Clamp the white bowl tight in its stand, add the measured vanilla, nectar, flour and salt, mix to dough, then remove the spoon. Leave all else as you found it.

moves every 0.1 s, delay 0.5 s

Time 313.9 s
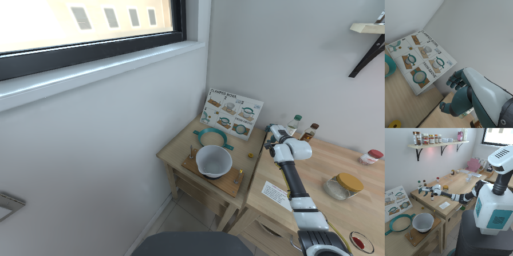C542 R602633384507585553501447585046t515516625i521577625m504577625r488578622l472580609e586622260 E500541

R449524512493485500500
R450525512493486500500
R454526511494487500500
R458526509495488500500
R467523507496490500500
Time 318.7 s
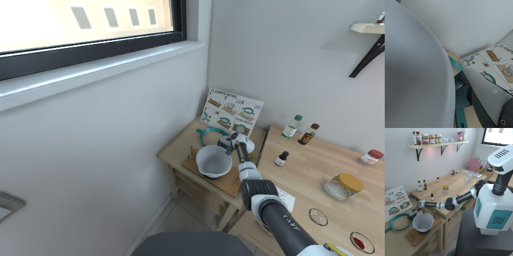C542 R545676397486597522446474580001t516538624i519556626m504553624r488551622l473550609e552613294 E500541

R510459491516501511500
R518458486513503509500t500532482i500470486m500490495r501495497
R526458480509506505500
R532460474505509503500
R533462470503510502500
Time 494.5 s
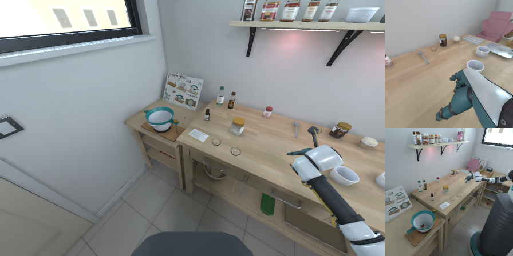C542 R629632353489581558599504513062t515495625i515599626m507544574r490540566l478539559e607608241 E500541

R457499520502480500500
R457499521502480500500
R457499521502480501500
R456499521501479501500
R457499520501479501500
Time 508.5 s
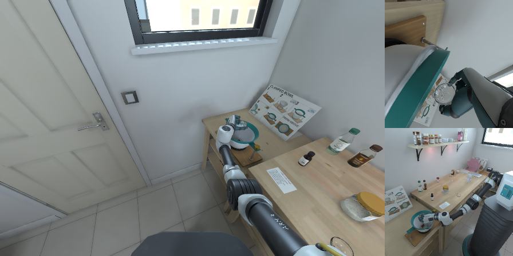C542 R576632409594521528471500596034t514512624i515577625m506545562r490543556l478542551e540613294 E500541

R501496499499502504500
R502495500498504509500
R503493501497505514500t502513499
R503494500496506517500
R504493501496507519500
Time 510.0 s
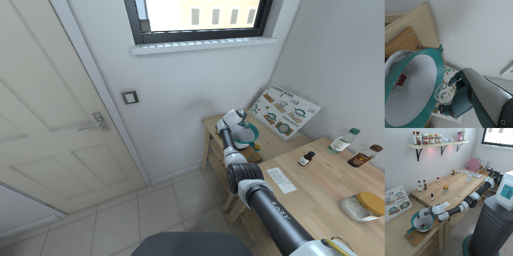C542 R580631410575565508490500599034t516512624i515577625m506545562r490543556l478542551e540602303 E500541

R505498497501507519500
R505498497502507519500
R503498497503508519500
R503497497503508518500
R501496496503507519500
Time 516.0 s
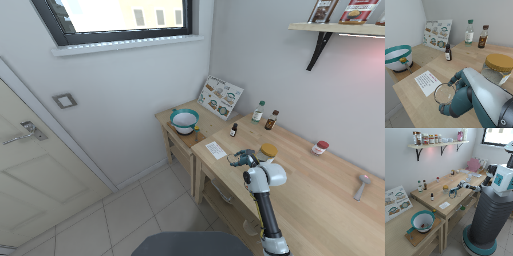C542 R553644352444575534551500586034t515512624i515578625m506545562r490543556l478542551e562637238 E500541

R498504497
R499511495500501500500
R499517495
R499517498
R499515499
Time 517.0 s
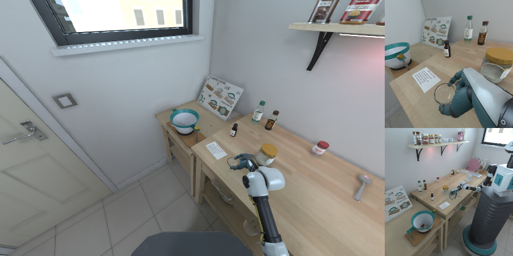C542 R553651350444575534552500585034t515512624i515578625m506545562r490543556l478542551e561637235 E500541

hold
hold
hold
hold
hold
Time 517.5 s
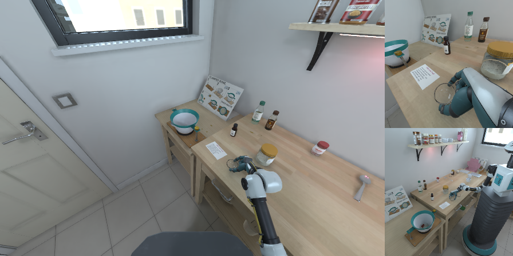C542 R553655350444575534552500585034t515512625i515578625m506545562r490543556l478542551e560637234 E500541

hold
hold
hold
hold
hold
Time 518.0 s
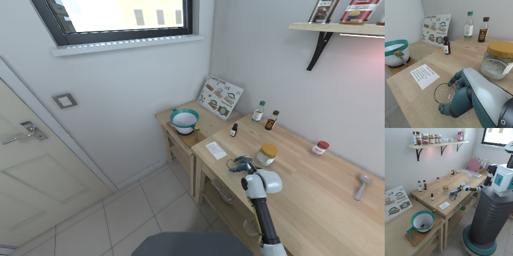C542 R553655350444575534552500585034t515512625i515578625m506545562r490543556l478542551e560637234 E500541

hold
hold
hold
hold
hold
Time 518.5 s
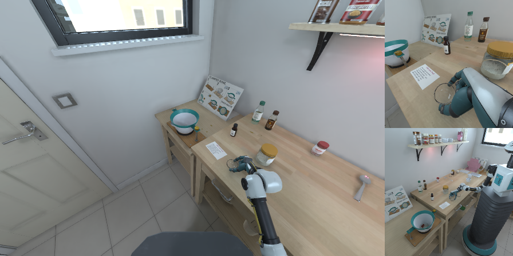C542 R553655350444575534552500585034t515512625i515578625m506545562r490543556l478542551e560637234 E500541

Rt501513499
Rt501511500i501491500
Rt500501501i500502501m500500503r500500501
Rt500490501i500517501m500499506r500498503l500499501
Rt499478499i500522499m500501507r500496505l501498503
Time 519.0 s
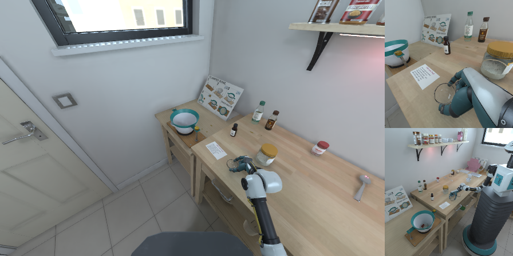C542 R553655350444575534552500585034t515512625i515578625m506545562r490543556l478542551e560637234 E500541

Rt500480498i501518498m500500506r500499504l500499505
R498499501t500487497i501512497m500500506r500500503l500499503
Rm500499504r500500502
R499499500i500504499r500500502l500500502
Rr500500502l500500503
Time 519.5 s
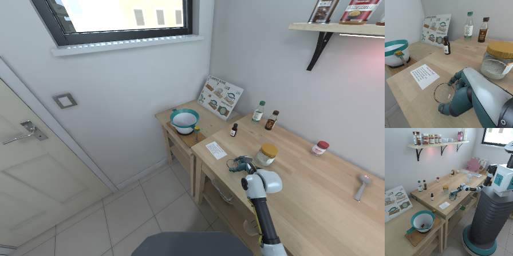C542 R553655350444575534552500585039t516509626i515584627m506544566r490542557l478542552e560637234 E500541

Rr500500502l500500502
Rr500500502l500500501
Rr500500502l501500501
hold
hold
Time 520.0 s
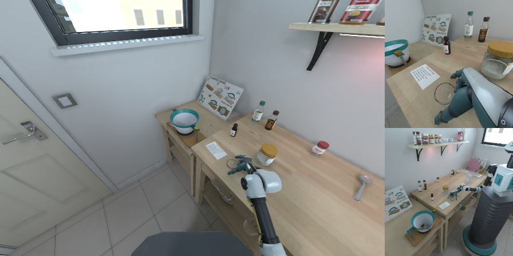C542 R553655350444575534552500585072t515488623i516606624m506544574r490540563l478540556e560637234 E500541

Rl500499501
hold
hold
hold
hold
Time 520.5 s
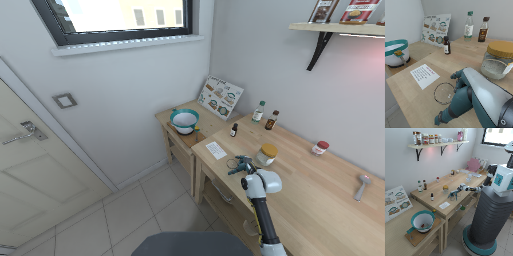C542 R553655350444575534552500585072t515488623i516606624m506544574r490540566l479540559e560637234 E500541

hold
hold
hold
hold
hold
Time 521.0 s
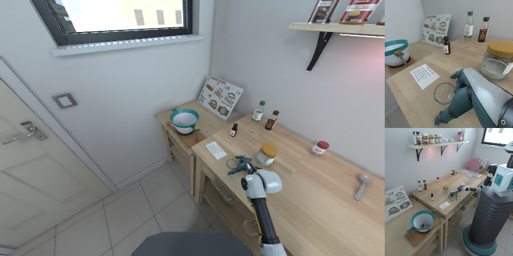C542 R553655350444575534552500585072t515488623i516606624m506544574r490540566l479539560e560637234 E500541

hold
R504491497t500511502i499494502
R511481493t500515502i499488502
R520471492498501500500t500508501i500488501
R526464492496503499500t500504500i500494500
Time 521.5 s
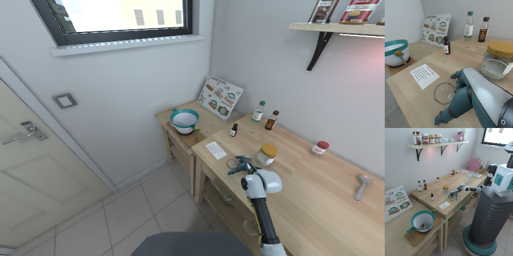C542 R553655350444575534552500585072t515488623i516606624m506544574r490540566l479539560e560637234 E500541

R530457497493506499500t500503500i500497500
R532454502491509498500t499500500i500499500
R536453505489511497500t500504500i500494500m500500499r500500499l500500499
R539456505488513497500t500502500i500499500m500500501r499500500
R542462503488514497500t500504500i500497500m500499500
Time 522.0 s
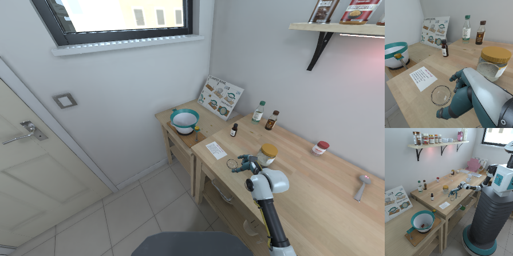C542 R558649348444576534553500585054t515500625i515594626m506544574r490540566l479539560e569635232 E500541

R546469501488515497500t500499500i500501500m500500501
R548478498488516497500t500499500l501500500
R548485497489517497500r501500500
R548491495490517497500
R547495494490517497500
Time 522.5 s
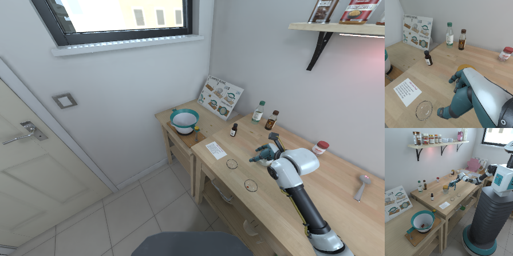C542 R576628348452582530566511575048t515503625i515589626m506544574r490540566l478539559e595620242 E500541

R546497492490517496500
R546498491491518496500
R546497489492518496500
R544497487492518497500
R544497484492519497500
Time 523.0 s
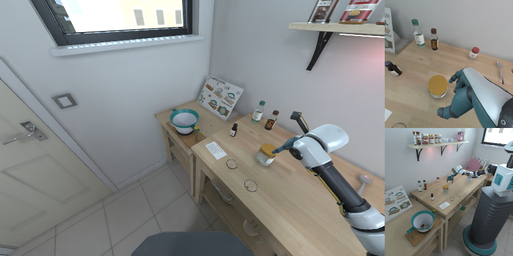C542 R601618347464590525584520550048t515503625i515590626m506544575r490540566l479539559e611601248 E500541

R543498483493519496500
R541498481494519496500
R540499480494519496500
R539502479494519496500
R537507478494519496500
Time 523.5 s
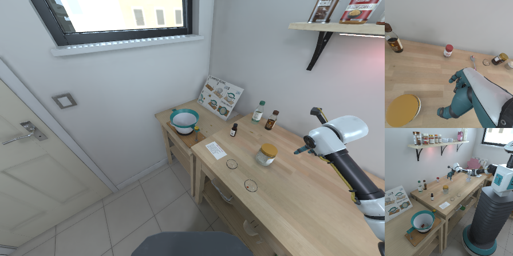C542 R625617342476595520596521518048t515503625i515590626m506544575r490540566l479539559e613596251 E500541

R536513477494519496500
R535518475495519496500
R533525474495519496500
R531529473495519496500
R527533473496518496500
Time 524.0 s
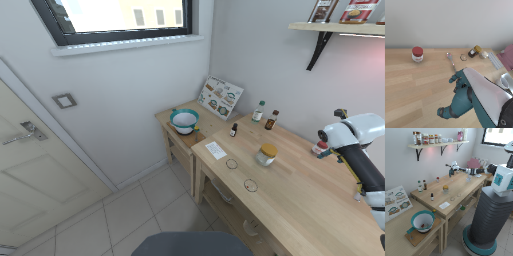C542 R648618333487598515597515483048t515503625i515590626m506544575r490540566l479539559e614593254 E500541

R523533475497516496500
R518529479497514497500
R513522484498511497500
R508514489498507498500
R505508493499504499500
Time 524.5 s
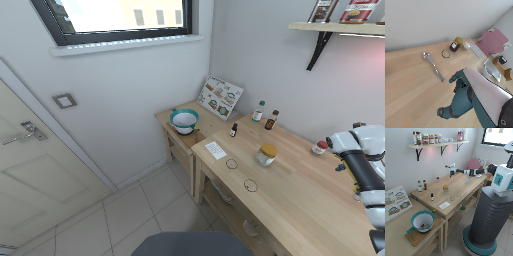C542 R667629320497600508586507450048t515503625i515590626m506544575r490540566l479539559e611596257 E500541

R502502496
R499499498500501499500
hold
R498498499
hold
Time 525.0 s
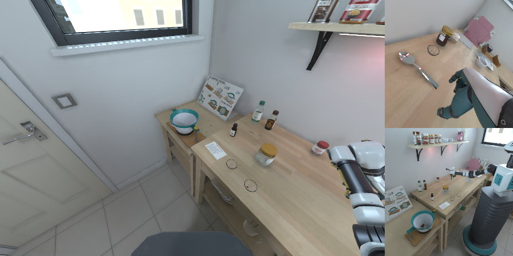C542 R676643311503600504573501432048t515503625i515590626m506544575r490540566l479539559e608600260 E500541

hold
hold
R499497498
hold
hold
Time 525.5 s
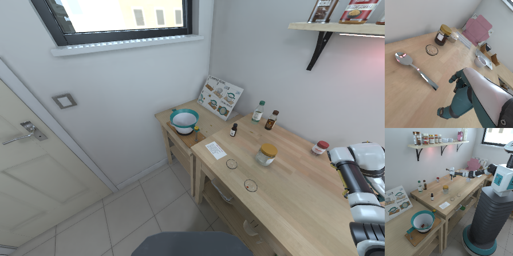C542 R677644310504600503572500431048t515503625i515590626m506544575r490540566l479539559e607601261 E500541

hold
B503497500
B510490500
B516484500
B516484500
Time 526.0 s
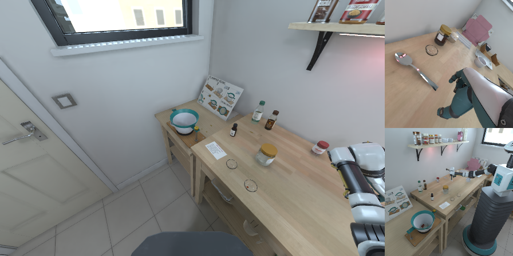C542 R677644310504600503572500431048t515503625i515590626m506544575r490540566l479539559e607600260 E500541

hold
hold
hold
hold
hold
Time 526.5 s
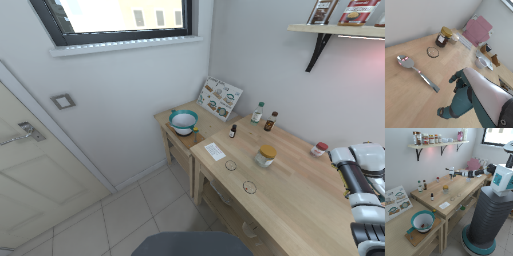C542 R678643310504600504572500431048t515503625i515590626m506544575r490540566l479539559e609601262 E500541

hold
hold
hold
hold
hold
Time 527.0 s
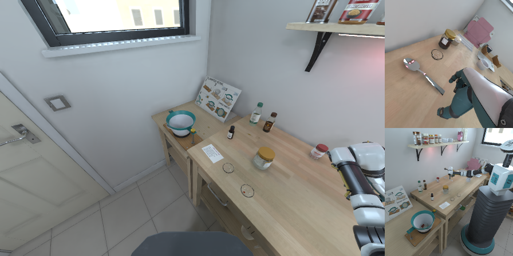C542 R677643310504600504572499431048t515503625i515590626m506544575r490540566l479539559e608600260 E500541

hold
hold
R498499499
hold
hold
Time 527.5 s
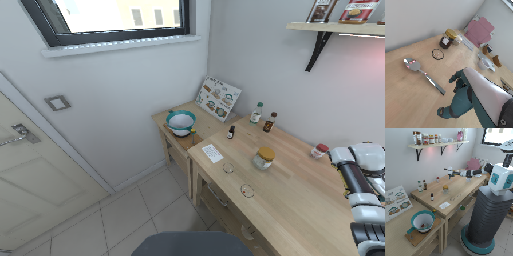C542 R677644310503600503572500431048t515503625i515590626m506544575r490540566l479539559e607600260 E500541

hold
hold
hold
Rt500503497i500493490
Rt501508490i501489483
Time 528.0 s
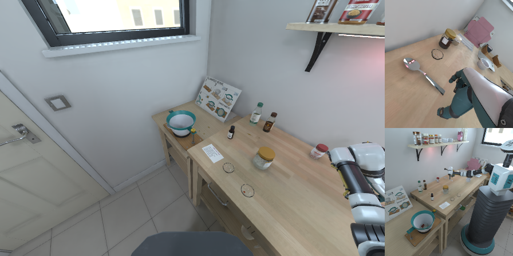C542 R677644310504600503572500431048t515503625i515590626m506544575r490540566l479539559e607601260 E500541

Rt501512483i501491484
Rt500510485i501492491
Rt500510492i501491498
Rt499501498i500499499
Rt500504499i500497499m500500498r500500499l500500499
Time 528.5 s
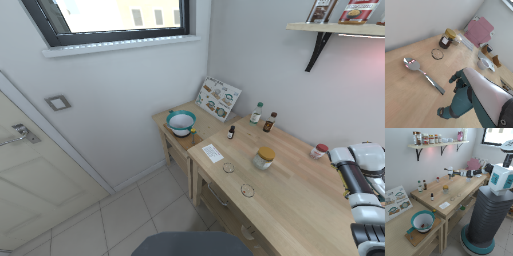C542 R677644310504600503572500431046t515504624i515586624m506544575r490540566l479539559e608601260 E500541

Rt501503499i500498500m500499500r499500500l500500501
Rm500499500l500500501
Rt501502500m500500501r500500501
Ri500499500
Rt500503499i501496499m500500498r500500498l500500498
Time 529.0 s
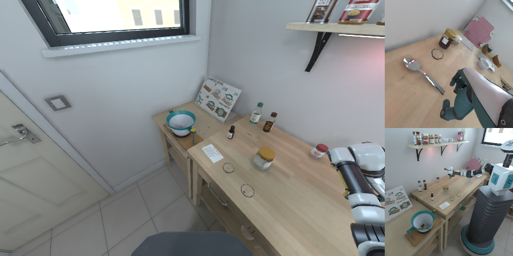C542 R677644310504600503572500431023t516520607i517572608m506544575r490540566l479539559e607601260 E500541

Rt500500499i500499500m500500499r500500499l500500499
Rt500501500i500501500m500500501r500500501l500500501
Rt500500501m500500501r500500501l500500501
hold
R500502497
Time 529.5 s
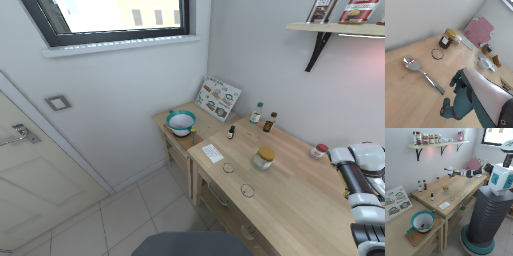C542 R677644310504600503572500431018t517523606i517570608m506543574r490540566l479539560e607601260 E500541

R504509494500501500500
R508518491
R511526489500502500500
R510529490
R505526493
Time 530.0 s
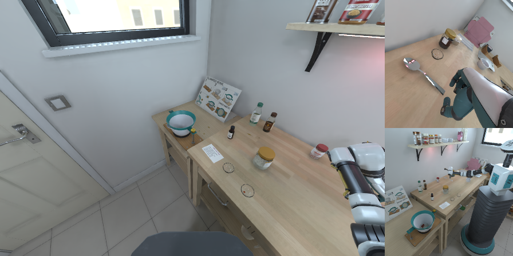C542 R677644310504600503572500431017t517525607i517569607m506543574r490540566l478539560e607601260 E500541

R501519497
R499512498
R498506499
hold
hold
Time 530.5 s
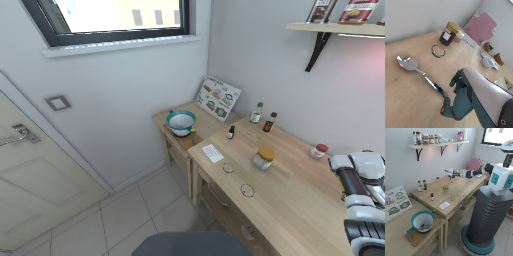C542 R682655306503600503571500429017t517525607i517569607m506543574r490540566l478539560e605602263 E500541

R498498498501501500500
hold
hold
R498497499
hold
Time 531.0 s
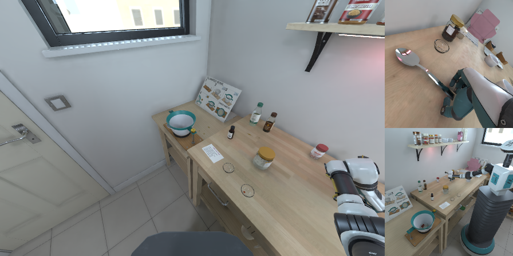C542 R682662306503600503571500429017t517525607i517569607m506543574r490540566l478539560e603603266 E500541

hold
R498497499
hold
hold
hold
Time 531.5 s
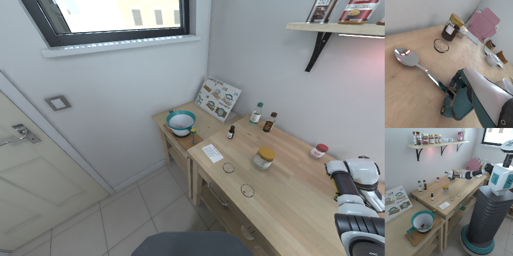C542 R682662305503600504570501429017t517525607i517569607m506543574r490540566l478539560e603603266 E500541

hold
R498499498
hold
R498500499
hold
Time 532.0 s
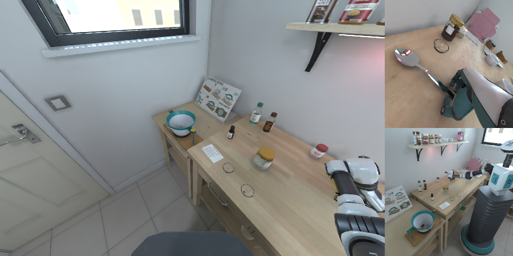C542 R682662306503600504570501429017t517525607i517569607m506543574r490540566l478539560e603603266 E500541

hold
hold
Rt500505500i500495501
hold
Ri501495500
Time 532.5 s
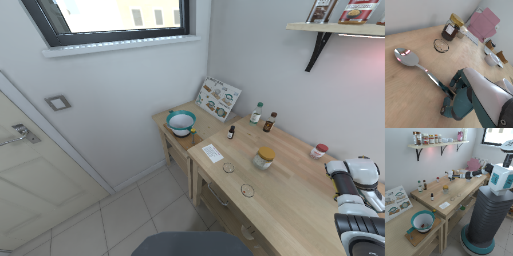C542 R682662305503600504570501429017t517525607i517569607m506543574r490540566l478539560e603603266 E500541

Ri501495500
Rt501501500i501495500
Rt500502500i500495500
Rt500503500i500495500
Rt500500499i500499499
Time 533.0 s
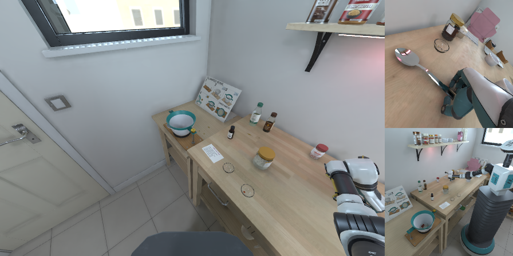C542 R683662306503600504570500429011t517528607i517566608m506543574r490540566l478539560e603603266 E500541

Rt501502498i501498498m500500498r500500498l501500499
Rt501503498i501497498m500500497r500500497l501500497
R498499499t500504499i500496499m500500497r500500497
Ri500496499m500500497r500500497l501500497
Rm500500497r500500497
